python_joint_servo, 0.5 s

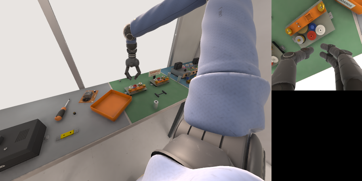R joints -27 136 17 109 -59 31 93, 682 -506 90, -1 -1 -100, 74 68 -1, 19, tips 0 -21 176, 15 21 177, -15 21 177. Torso joints 506. Base. Head -40 37. Camera 121 -62 486, 61 -51 -60, -65 -76 0
arm.servo_j([-0.473, 2.371, 0.289, 1.898, -1.032, 0.545, 1.618])
arm.gripper.move(0.019)
arm.move_thumb(0.000, -0.021, 0.176)
arm.move_index(0.015, 0.021, 0.177)
arm.move_middle(-0.015, 0.021, 0.177)
torso.move(0.506)
base.move(0.000, 0.000, 0.000)
head.move(-0.704, 0.644)

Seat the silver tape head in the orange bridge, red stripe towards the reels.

arm.servo_j([-0.704, 2.465, 0.465, 1.687, -1.036, 0.570, 1.634])
arm.gripper.move(0.021)
arm.move_thumb(0.000, -0.023, 0.177)
arm.move_index(0.015, 0.022, 0.178)
arm.move_middle(-0.015, 0.022, 0.178)
head.move(-0.703, 0.644)
